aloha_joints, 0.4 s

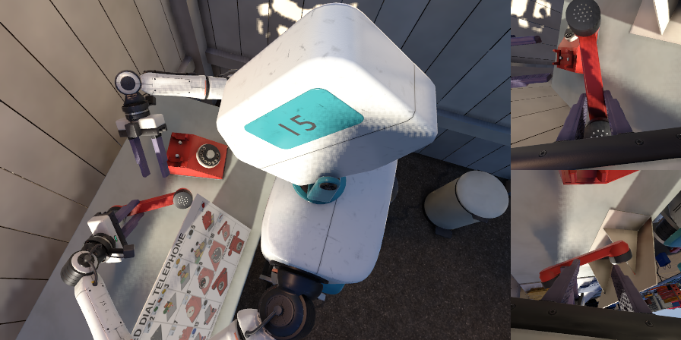R joints 65 8 -39 57 89 -104 130, 502 18 228, -36 62 -69, -93 -19 32, 60. L joints 68 50 -74 87 -67 59 52, 533 130 166, 11 -70 -71, -41 61 -67, 31. Torso joints 392. Base. Camera 114 216 1058, 13 -34 -93, -95 -33 -1
[1.190, 0.880, -1.290, 1.526, -1.176, 1.034, 0.902, 0.24, 1.140, 0.134, -0.688, 0.994, 1.557, -1.820, 2.264, 0.47, 0.392, 0.000, 0.000, 0.000]

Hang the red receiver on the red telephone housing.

[1.051, 0.970, -1.131, 1.649, -1.040, 0.906, 0.500, 0.00, 1.163, 0.141, -0.559, 0.826, 1.706, -1.894, 2.326, 0.47, 0.393, 0.000, 0.000, 0.000]
